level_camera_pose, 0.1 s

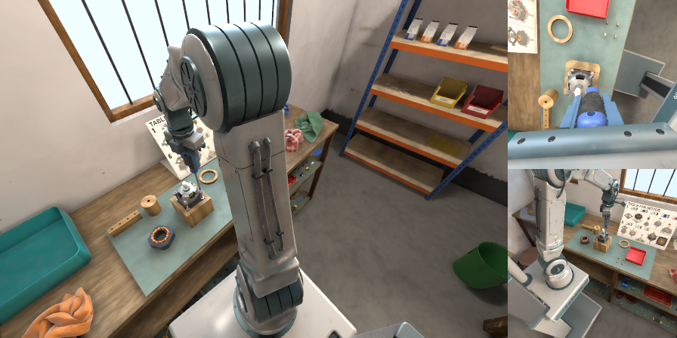R -202 480 478, 0 100 0, 88 0 -47, 31. Base. Camera 781, 0 73 68, 100 0 0
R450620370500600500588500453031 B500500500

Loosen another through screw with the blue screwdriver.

R450620370500600500558500419000
